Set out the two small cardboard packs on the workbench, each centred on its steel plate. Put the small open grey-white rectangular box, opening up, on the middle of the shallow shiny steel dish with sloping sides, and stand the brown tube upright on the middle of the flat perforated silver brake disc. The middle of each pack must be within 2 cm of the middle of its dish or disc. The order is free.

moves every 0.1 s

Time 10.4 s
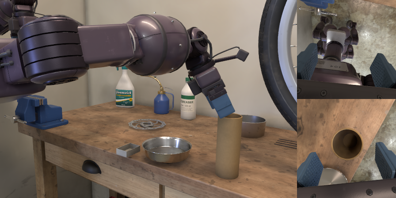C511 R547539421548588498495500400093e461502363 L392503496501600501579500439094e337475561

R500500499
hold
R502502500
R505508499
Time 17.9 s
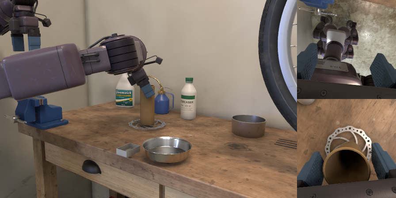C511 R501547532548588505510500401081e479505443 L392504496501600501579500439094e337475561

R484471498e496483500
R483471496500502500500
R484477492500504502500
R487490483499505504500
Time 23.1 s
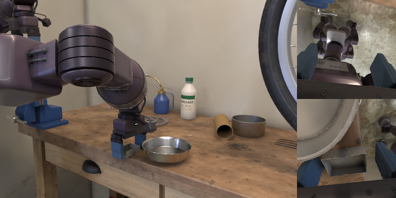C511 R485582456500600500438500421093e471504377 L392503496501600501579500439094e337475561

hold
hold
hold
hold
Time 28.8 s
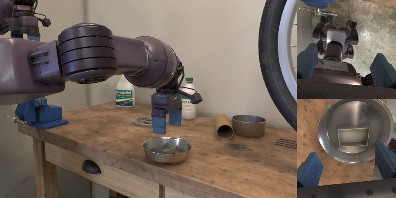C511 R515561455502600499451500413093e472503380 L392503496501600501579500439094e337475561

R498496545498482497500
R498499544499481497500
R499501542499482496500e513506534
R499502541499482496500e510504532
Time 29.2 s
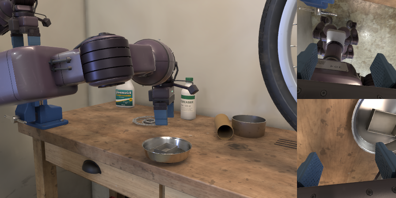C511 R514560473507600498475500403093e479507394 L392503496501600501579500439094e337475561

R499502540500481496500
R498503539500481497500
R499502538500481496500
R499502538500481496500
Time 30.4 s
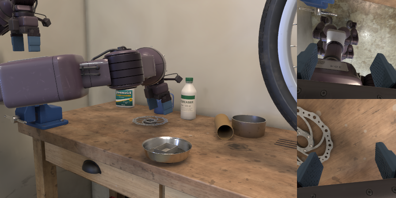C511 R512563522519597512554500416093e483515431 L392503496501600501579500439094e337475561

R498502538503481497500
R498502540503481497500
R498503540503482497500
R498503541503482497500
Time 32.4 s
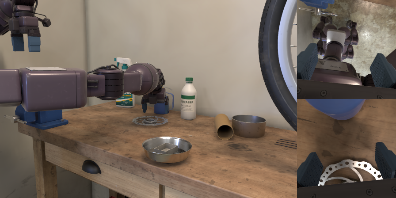C511 R509576569509593536597500476093e467530474 L392503496501600501579500439094e337475561

R497512502
R497512501
R498508495
R498503490500501500500
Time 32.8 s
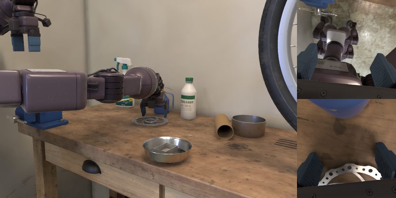C511 R508580569509593536597500476093e467532474 L392504496501600501579500439094e337475561

R499500489500503500500
R499500490500504501500e509495487
R501501491500504501500
R502501491500504500500
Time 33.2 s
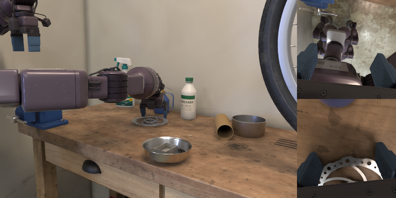C511 R507580565510593536596500471094e471531468 L392504496501600501579500439094e337475561

R502500490500504500500
R501500491500505500500
R501500491500505500500
R501501491500504500500
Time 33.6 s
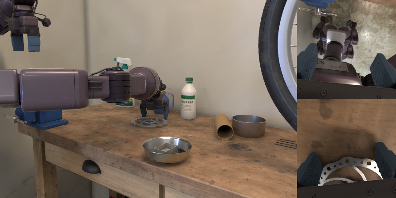C511 R508580561513593535594500465094e474530463 L392503496501600501579500439094e337475561

R502500490500504500500
R501500490500505500500
R501500491500505500500
R501501492500504500500
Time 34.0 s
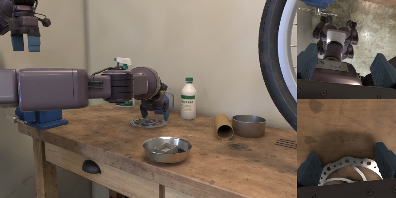C511 R509580557516593534591500458094e476529459 L392503496501600501579500439094e337475561

R501501495
hold
hold
hold
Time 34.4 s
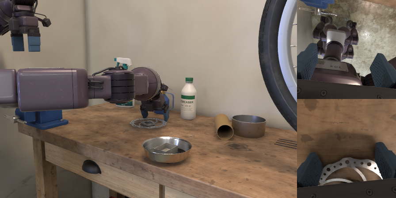C511 R509580556516593534590500457093e477529457 L392503496501600501579500439094e337475561

R501490502
R502481505
R503471507
R504468506500499499500
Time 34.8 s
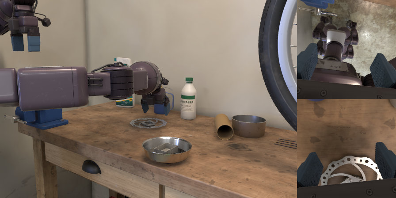C511 R510572558516593534590500457093e476527459 L392503496501600501579500439094e337475561

R511468497501498498500e501483498
R518475485501497498500
R526482470501497498500
R530488461501496498500
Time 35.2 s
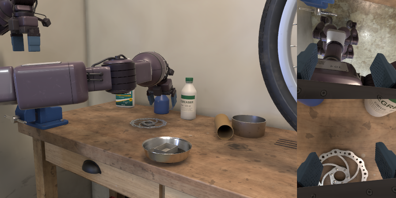C511 R518562550518592536592498461093e478521454 L392503496501600501579500439094e337475561

R532493456501495497500
R532495455502495497500e511496459
R532496455502495497500e509496460
R532496455502495497500e507497462
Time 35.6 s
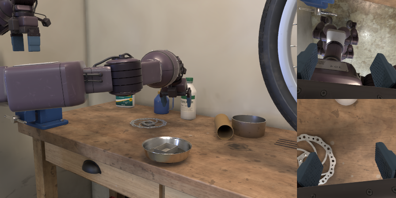C511 R532559531519590540594494468093e482520437 L392503496501600501579500439094e337475561

R531498455502495497500e505499464
R532498455502495497500e503499466
R532496455502495497500e501499469
R532497455502495497500e501499472
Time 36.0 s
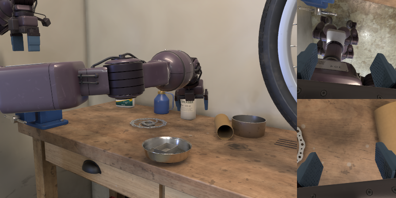C511 R545558512520587544596491475093e484519423 L392503496501600501579500439094e337475561

R532498456502495497500
R532498455502496497500
R531497457502496498500
R530499460502496498500
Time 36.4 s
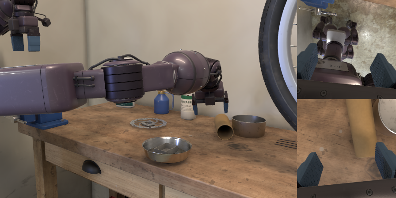C511 R558557493520585548597488481093e484520414 L392503496501600501579500439094e337475561

R526507471502497498500
R521513483501498499500
R513515497500498499500
R507514506
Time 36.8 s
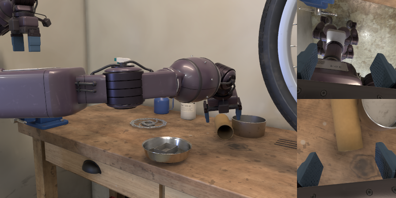C511 R566562487520584550598486484093e484523415 L392503496501600501579500439094e337475561

R503509506
R501504503
hold
R499500500
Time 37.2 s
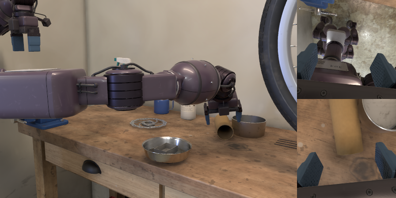C511 R566564489520584550598486484093e485525417 L392503496501600501579500439094e337475561

R500501501500500500487
R503506504
R506512508501500500500
R508519512501501500500
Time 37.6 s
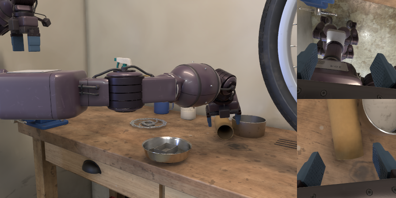C511 R568567491520584550598486484080e485527421 L392503496501600501579500439094e337475561

R509523513
R507520512
R505514509
R504510507
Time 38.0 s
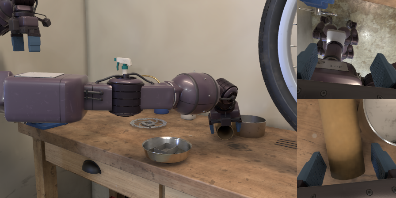C511 R570575495520584550598486483080e484532431 L392503496501600501579500439094e337475561

R502509506500500500474
R501507504
R501503502
hold
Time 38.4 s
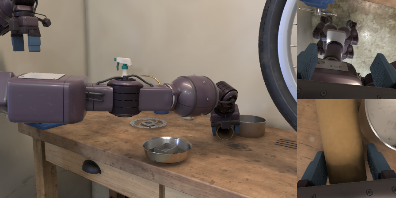C511 R571577497520584550598486483061e483534437 L392503496501600501579500439094e337475561

hold
hold
hold
R500494500500500500496
R500486500
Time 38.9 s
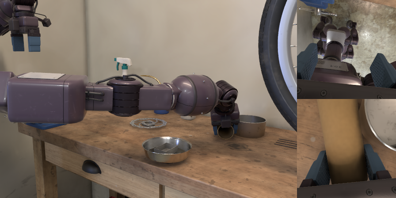C511 R571576497520584550598486483058e483533437 L392504496501600501579500439094e337475561

R500474499499499499500
R500466499497498497500e500479499
R500460498493494495500e499474503
R497459499490491493500e498474504
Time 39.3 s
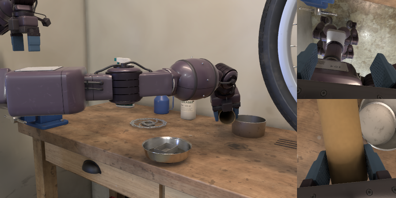C511 R571561496522586546598480490058e483525436 L392503496501600501579500439094e337475561

R491465501487490491500e501477491
R484469504487489491500e502478480
R477476504487489491500e502481475
R473482507487489491500
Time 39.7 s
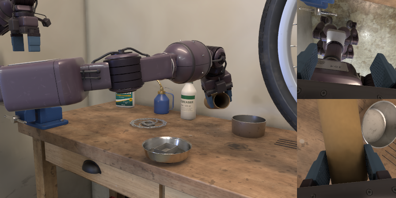C511 R563549498528590532594467510058e483516430 L392503496501600501579500439094e337475561

R472487507487489491500
R472490507488489492500
R472493507488489492500
R472494508487489491500
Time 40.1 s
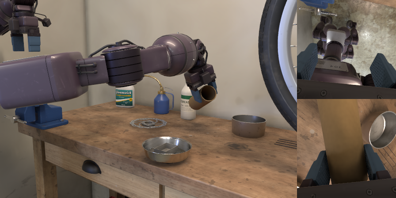C511 R552545501536591520586460532058e483511423 L392504496501600501579500439094e337475561

R473494508487489491500
R474493509487489492500
R475494509487489492500
R475494511487489491500e498491504
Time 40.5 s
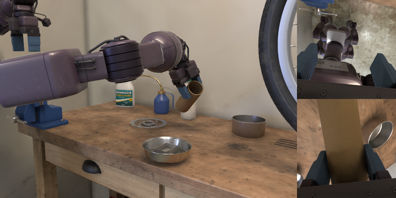C511 R541542505545589509573457553058e483508422 L392503496501600501579500439094e337475561

R476494512487489491500e498491507
R476493513487489491500e498492509
R476494513487489492500
R477494514487489491500
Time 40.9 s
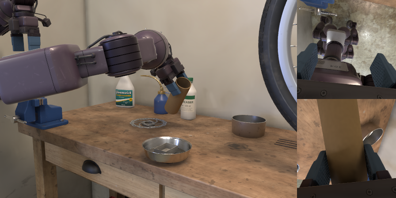C511 R530540510555583501558461572058e482505426 L392504496501600501579500439094e337475561

R478493516487489491500
R478493517487489491500
R477493518487489491500
R478493519488489491500
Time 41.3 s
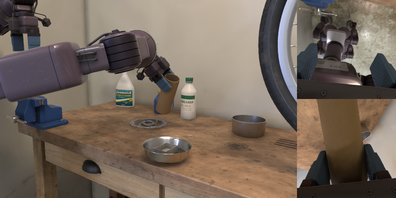C511 R521537518566575496540469586058e481504432 L392503496501600501579500439094e337475561

R478492521488489491500
R478493522487489491500e493492524
R477494524487489491500
R476493525487489491500
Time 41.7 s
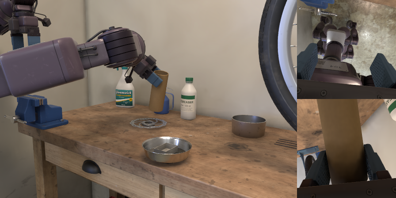C511 R511534527576564494522483596058e478501442 L392503496501600501579500439094e337475561

R476497525488490492500
R478501524489491492500
R484508517490492493500
R490515510492493495500
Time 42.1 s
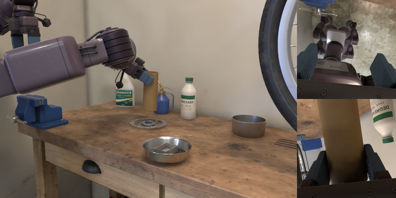C511 R503536536583555495508497600058e475501452 L392503496501600501579500439094e337475561

R496520504495496497500
R499520501498498498500
R500513500
R500503500500499500500
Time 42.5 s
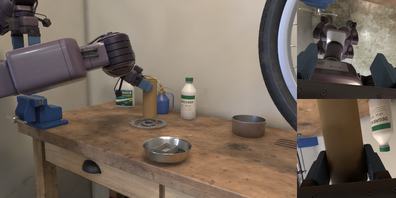C511 R503542537585553496505500600058e475504453 L392504496501600501579500439094e337475561

hold
hold
R498506501e499499503
R497510502
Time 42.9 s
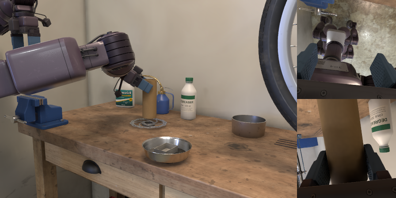C511 R502544537585553496505500600058e475503454 L392504496501600501579500439094e337475561

R497510502
R498508500
R499508500
R500507500
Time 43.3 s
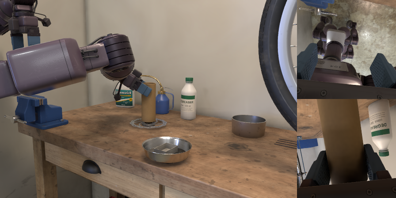C511 R502547537585553496505500600058e475505455 L392503496501600501579500439094e337475561

R500505500
hold
hold
hold
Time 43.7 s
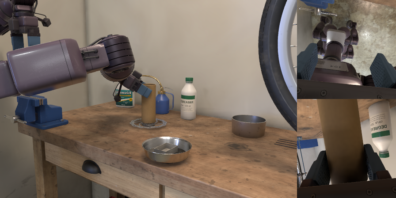C511 R502548537585553496505500600058e475505455 L392503496501600501579500439094e337475561

hold
R500502500
R500503500
R500503500
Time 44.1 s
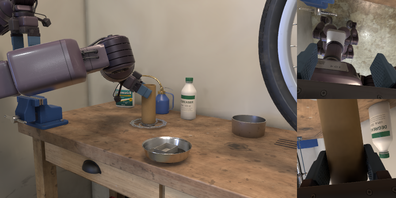C511 R502548537585553496505500600058e475506455 L392503496501600501579500439094e337475561

R500500500
hold
hold
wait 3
R500500500500500500526
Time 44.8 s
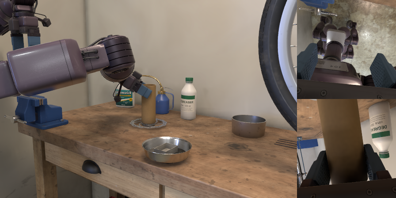C511 R502548537585553496505500600058e475506455 L392503496501600501579500439094e337475561

hold
hold
hold
hold
